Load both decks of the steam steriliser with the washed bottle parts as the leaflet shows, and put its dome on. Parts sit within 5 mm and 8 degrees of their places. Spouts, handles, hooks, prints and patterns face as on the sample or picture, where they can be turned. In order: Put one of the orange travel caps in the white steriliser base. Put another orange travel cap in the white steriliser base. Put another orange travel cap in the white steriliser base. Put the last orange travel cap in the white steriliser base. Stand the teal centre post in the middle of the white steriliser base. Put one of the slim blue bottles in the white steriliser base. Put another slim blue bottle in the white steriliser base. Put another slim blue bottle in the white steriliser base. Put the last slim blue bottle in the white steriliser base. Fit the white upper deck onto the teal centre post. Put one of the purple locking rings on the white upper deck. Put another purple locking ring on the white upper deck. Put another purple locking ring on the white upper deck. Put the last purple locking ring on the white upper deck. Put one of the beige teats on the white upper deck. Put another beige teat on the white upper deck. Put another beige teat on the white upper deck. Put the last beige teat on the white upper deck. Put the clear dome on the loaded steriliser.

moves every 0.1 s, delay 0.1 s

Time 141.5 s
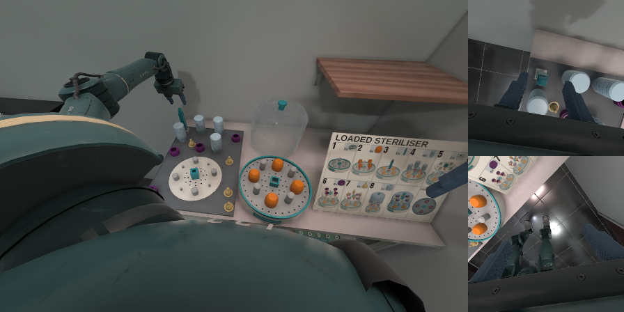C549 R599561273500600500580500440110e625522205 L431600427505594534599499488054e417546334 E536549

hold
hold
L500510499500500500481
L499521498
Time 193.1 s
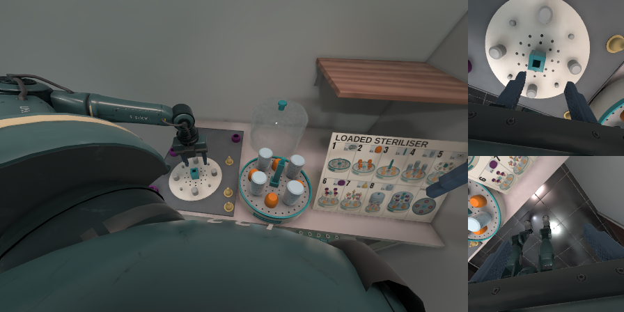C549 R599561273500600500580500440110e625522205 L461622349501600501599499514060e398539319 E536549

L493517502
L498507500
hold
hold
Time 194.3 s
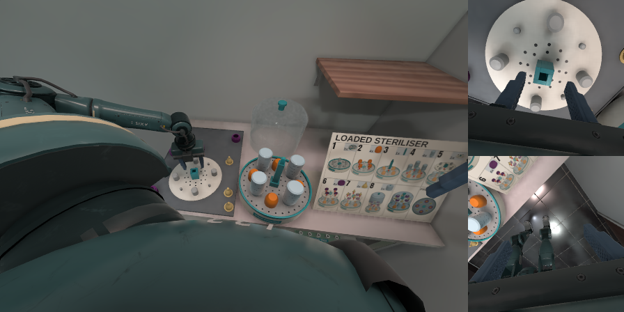C549 R599561273500600500580500440110e625522205 L458628350501600502599499514060e398540319 E536549

L499500499500499500484
L498500499
L498500499500500501500
hold
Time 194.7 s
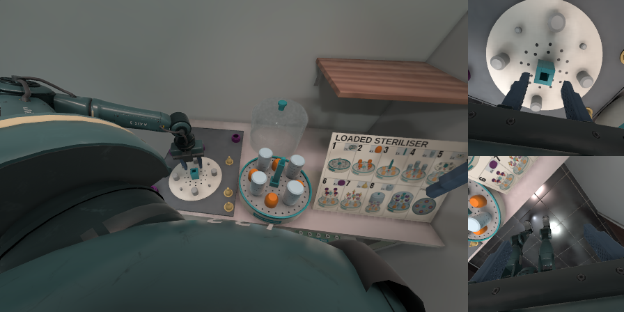C549 R599561273500600500580500440110e625522205 L458628349500600502599499515045e398540318 E536549

hold
hold
hold
hold
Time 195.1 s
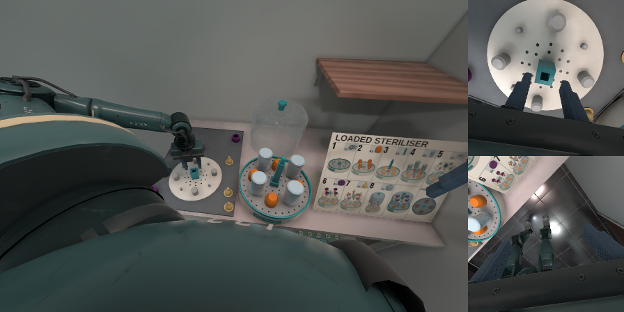C549 R599561273500600500580500440110e625522205 L458628349500600502599500515044e398540318 E536549

hold
L499500500
hold
hold
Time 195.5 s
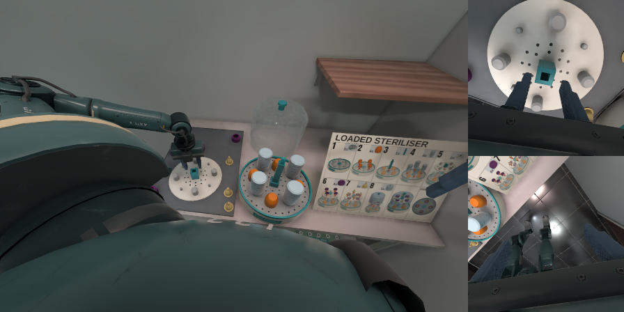C549 R599561273500600500580500440110e625522205 L457628349500600502599500515044e398540318 E536549

hold
L500506499
L499514499500500499500
L499522500
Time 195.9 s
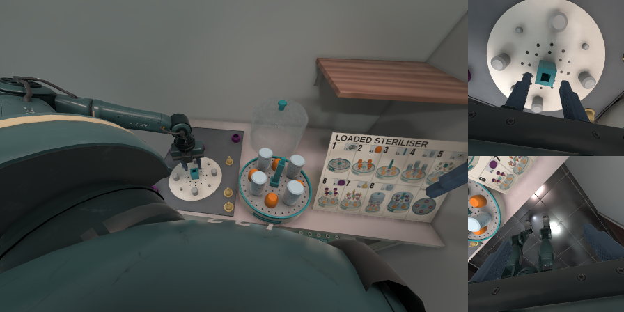C549 R599561273500600500580500440110e625522205 L457630349500600502599500515044e398540319 E536549

L500526500
L500522500
L500514500
L500506500
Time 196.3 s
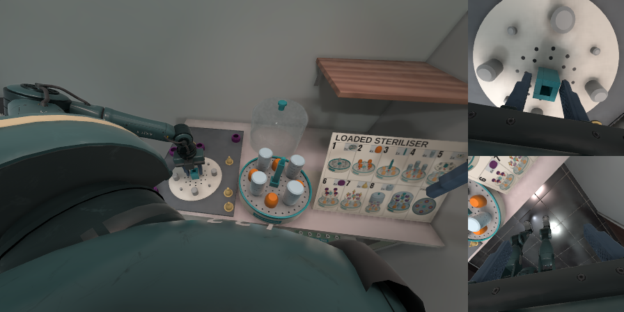C549 R599561273500600500580500440110e625522205 L457640349501600501599499515044e400544321 E536549

hold
hold
L500500500
L500500500500500500477
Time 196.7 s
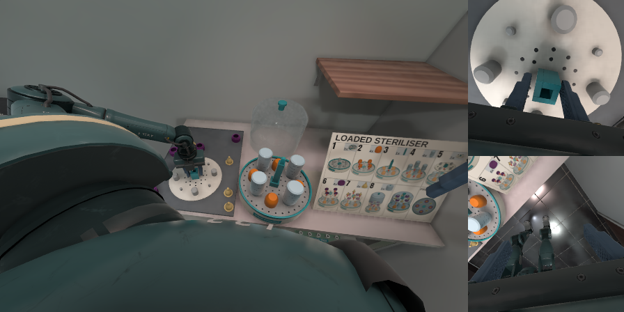C549 R599561273500600500580500440110e625522205 L457641349501600502599499515044e400545321 E536549

hold
hold
hold
hold
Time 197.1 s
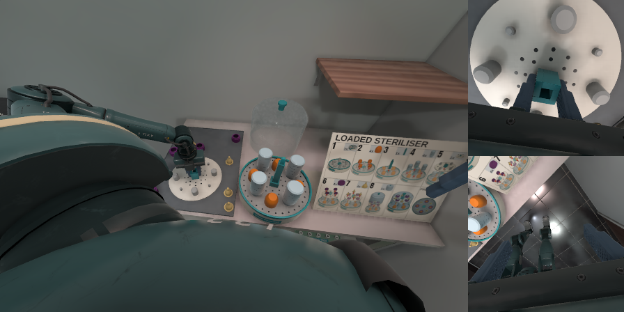C549 R599561273500600500580500440110e625522205 L457641349501600502599499515031e400545321 E536549

hold
L500499500
L500492500
L502481500
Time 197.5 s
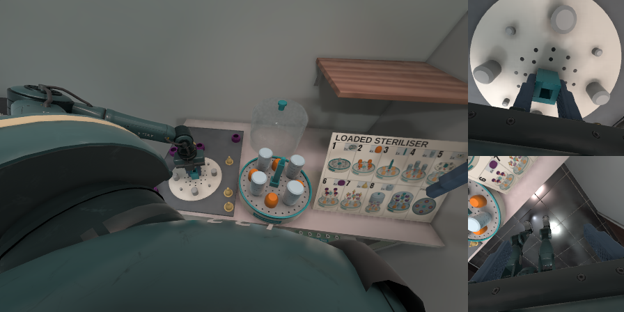C549 R599561273500600500580500440110e625522205 L457640349501600501599499515031e400545321 E536549

L511466499500501500500
L520456497500503500500
L527453495500505500500
L532454494500507500500
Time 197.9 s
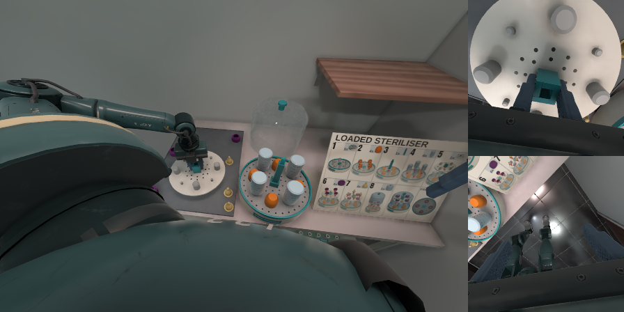C549 R599561273500600500580500440110e625522205 L463625348500600501599499512031e399542320 E536549

L534456493500508500500
L534457493500508499500e517502516
L535457493500508499500
L536457494500509500500
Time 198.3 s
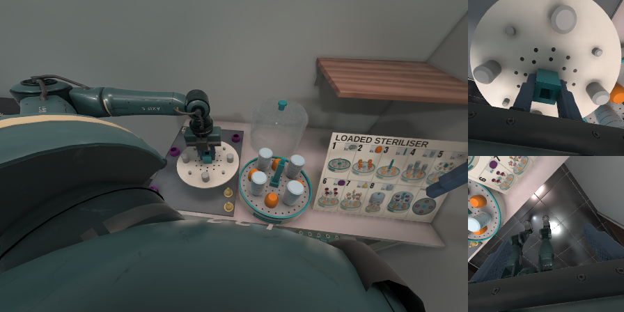C549 R599561273500600500580500440110e625522205 L477606345501600501600499501031e404543325 E536549

L538460492500509500500
L539463492500508499500
L542465491500508499500
L545469491500509500500
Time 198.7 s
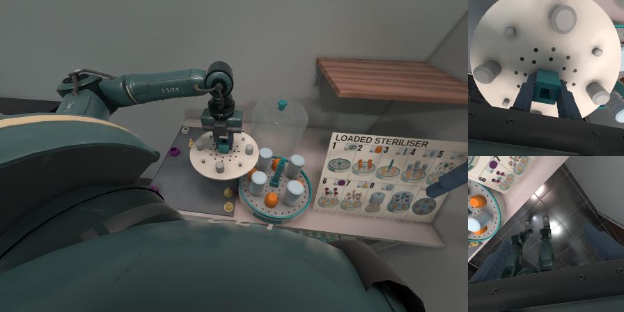C549 R599561273500600500580500440110e625522205 L494589341501600501599499487031e417544334 E536549

L548476491500509500500
L550481490500508500500e552494517
L552488489500507499500e554488512
L552494489500506499500e553489507
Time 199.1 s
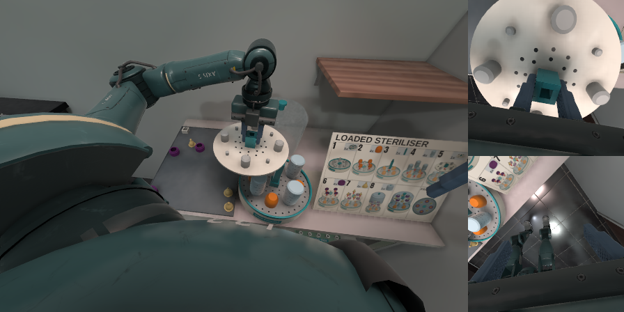C549 R599561273500600500580500440110e625522205 L516579337501600501597500475031e440544344 E536549

L551501489501504499500e552496503
L547506490501502499500e545500500
L533511493500501500500
L516512497
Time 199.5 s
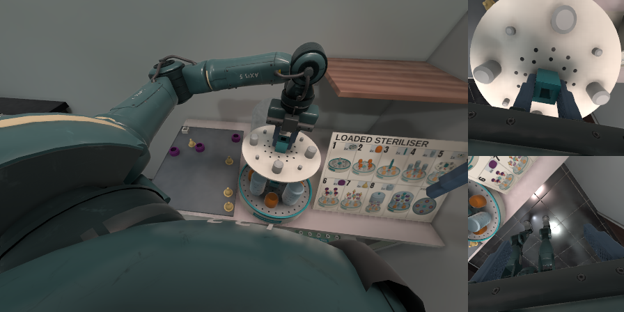C549 R599561273500600500580500440110e625522205 L537580332501600501595500470031e462541345 E536549

L505509498
hold
L500499500
hold
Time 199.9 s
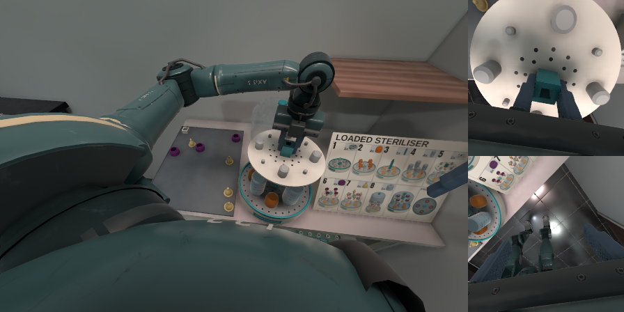C549 R599560273500600500580500440110e625522205 L540584332501600501595500470031e467543345 E536549

L499500500
L500505500
L501510500
L501512500
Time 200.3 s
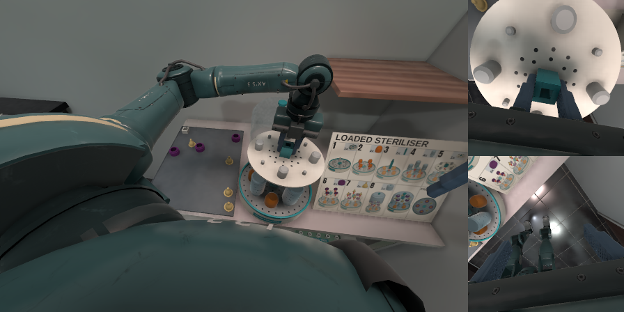C549 R599560273500600500580500440110e625522205 L540586332501600501595499470031e466543345 E536549

L500511500
L499511500
L499511500
L500510500
